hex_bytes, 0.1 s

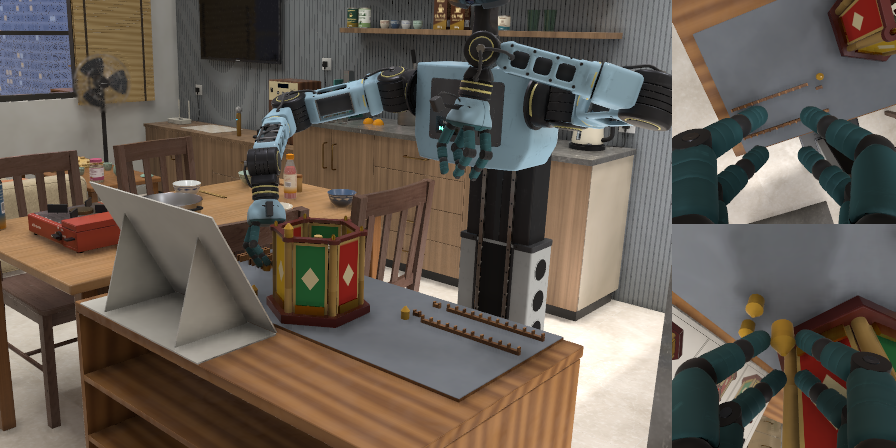R -141 500 1574, 7 92 -39, 97 3 24, 18, tips 18 -18 131, 19 17 132, -19 17 131, -19 -6 131. L 235 257 1387, -16 98 -8, -45 0 89, 24, tips 19 20 131, 19 -20 131, -19 -20 131, -19 20 131. Base. Camera 590, 0 25 97, 100 -2 0

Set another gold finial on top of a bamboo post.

7E87A96EF85684E840EC080080080080081580C8008008008007FE80E800800800800800800C9F800800800800800800800800800800800800800800800
